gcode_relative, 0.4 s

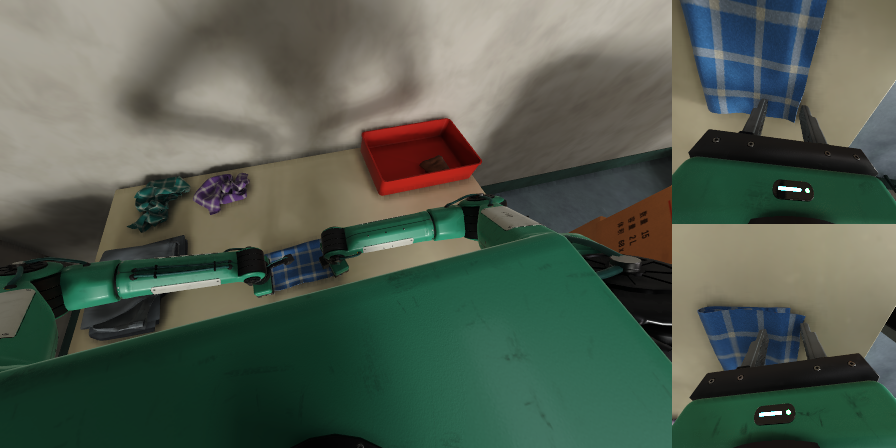R 380 -73 34, 5 2 -100, -97 -22 -5, 48. L 374 148 32, 4 0 -100, -100 0 -4, 47. Base. Head -14 60. Camera 120 -16 800, 48 -12 -87, -25 -97 0

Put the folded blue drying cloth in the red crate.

T1 G91 G1 X0.8 Y1.2 Z-16.4
T2 G91 G1 X1.5 Y0.1 Z-15.5
